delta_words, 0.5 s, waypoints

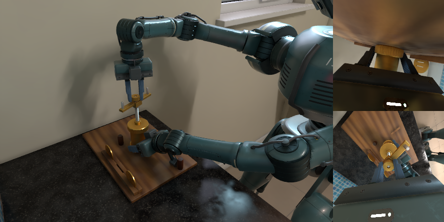R -104 362 677, -1 100 -1, 96 1 28, 27. L -103 556 675, -61 51 60, -70 0 -71, 70. Base. Camera 586, 0 52 85, 100 1 0

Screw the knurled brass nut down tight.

R right 0 cw 2 open 10 L left 2 ccw 1 open 29 B500500500
